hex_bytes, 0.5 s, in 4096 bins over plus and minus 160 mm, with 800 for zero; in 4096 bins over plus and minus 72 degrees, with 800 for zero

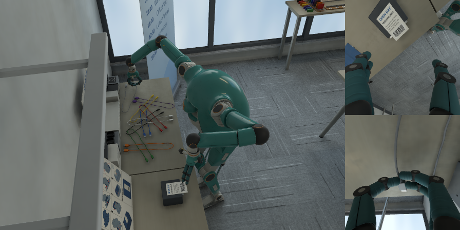R -374 1525 1979, 2 100 8, -100 3 -8, 3, tips 0 -13 129, 12 2 131, -12 12 130. L 44 1316 962, -1 100 -1, 60 1 80, 126, tips 0 75 145, 12 -74 147, -12 -74 147. Base. Camera 2312, -3 69 73, 100 5 0

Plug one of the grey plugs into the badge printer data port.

8197C499F7FF7FF825FFF800800800800800800800800800800800800800800800000800800800800800800800800800800800800
